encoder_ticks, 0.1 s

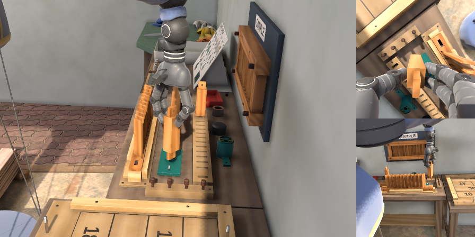R joints 105 41 -120 88 -70 12 -6, 853 -350 196, 0 0 -100, -79 61 0, 26, tips 0 -24 176, 15 24 178, -15 24 178. Torso joints 823. Base. Camera 909 -1468 698, -3 91 -41, 100 5 4
3247,2510,679,3049,1253,2185,1981,26,0,-24,176,15,24,178,-15,24,178,823,0,0,2048

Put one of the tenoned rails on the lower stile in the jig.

3257,2522,670,3082,1257,2183,1898,12,0,-6,169,15,10,173,-15,10,173,823,0,0,2048
